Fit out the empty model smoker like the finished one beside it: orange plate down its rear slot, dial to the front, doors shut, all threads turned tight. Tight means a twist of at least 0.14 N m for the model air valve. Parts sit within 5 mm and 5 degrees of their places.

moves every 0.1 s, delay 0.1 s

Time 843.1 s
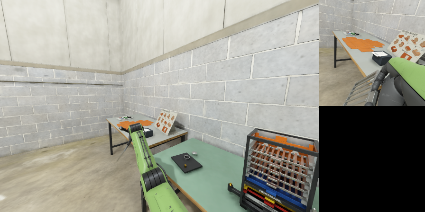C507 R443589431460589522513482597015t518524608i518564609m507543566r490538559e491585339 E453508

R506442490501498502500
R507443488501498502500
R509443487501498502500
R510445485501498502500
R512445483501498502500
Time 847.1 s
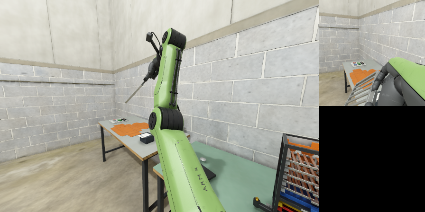C507 R478487386444580520498475597015t518524608i518564609m507543566r490538559e503525329 E453508

B572499480
R501500500 B575499479
B577498479
B578498479
R500499500 B578498480
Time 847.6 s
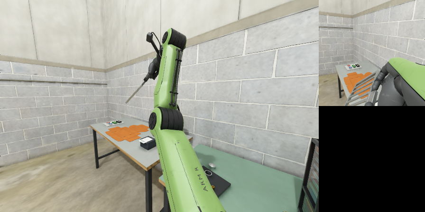C507 R478487386444580520498475597015t518524608i518564609m507543566r490538559e503525329 E453508

B578499480
B578498479
B578498479
B577498479
B574499482
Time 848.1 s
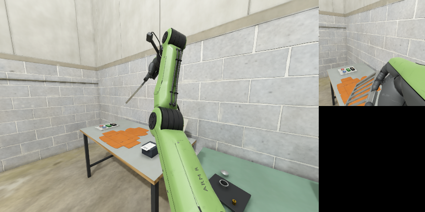C507 R478487386444580520498475597015t518524608i518564609m507543566r490538559e504525329 E453508

B572499482
R500499498 B569499482
B566499481
B562499483
B558499484
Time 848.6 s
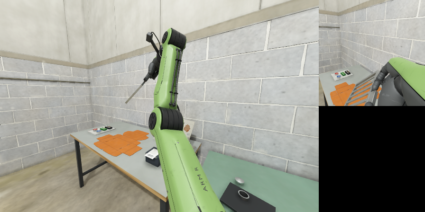C507 R478488386444580520498475597015t518524608i518564609m507543566r490538559e503525329 E453508

B553499485
B548499487
B543499489
B538499491
B532499492
